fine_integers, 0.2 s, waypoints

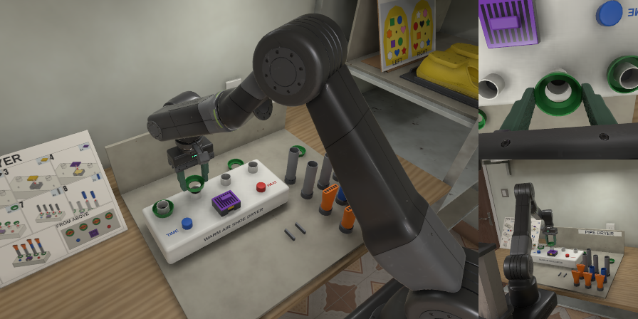R 643 159 138, 0 0 -100, 0 100 0, 56. Base. Camera 44 415 743, 64 -43 -63, -56 -83 0
64335,15853,13844,47,-31410,10,5598,0,0,0

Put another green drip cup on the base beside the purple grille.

64239,15764,13162,46,-31404,30,5125,0,1,0
